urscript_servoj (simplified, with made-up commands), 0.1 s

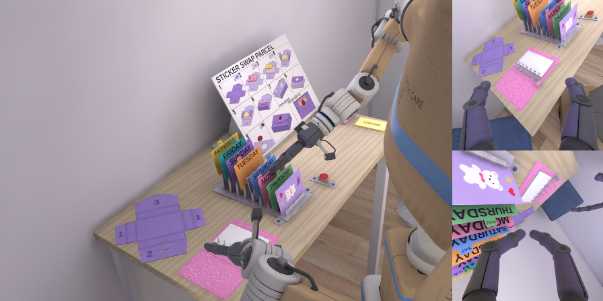R joints -9 66 -51 126 18 -20 -12, 343 -246 143, 75 44 -50, -13 83 54, 6, tips 0 -12 146, 0 11 147. L joints 26 21 -38 91 -53 -21 108, 405 16 121, 27 -75 -60, -96 -18 -21, 126, tips 0 75 146, 0 -74 147. Torso joints 609. Base. Camera 293 706 820, 15 -83 -54, -99 -11 -10
right: servoj([-0.1496, 1.1438, -0.8824, 2.1926, 0.3195, -0.3455, -0.2092])
right: rq_move(242)
right: set_thumb([0.000, -0.012, 0.146])
right: set_index([0.000, 0.011, 0.147])
left: servoj([0.4474, 0.3597, -0.6689, 1.5843, -0.9179, -0.3691, 1.8768])
left: rq_move(0)
left: set_thumb([0.000, 0.075, 0.146])
left: set_index([0.000, -0.074, 0.147])
set_torso([0.609])
set_base([0.000, 0.000, 0.0000])

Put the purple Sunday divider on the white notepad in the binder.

right: servoj([-0.0876, 1.3169, -0.8446, 2.1348, 0.1956, -0.1704, -0.1363])
right: rq_move(241)
left: servoj([0.4471, 0.3603, -0.6688, 1.5853, -0.9182, -0.3694, 1.8773])
set_base([0.000, 0.000, 0.0002])
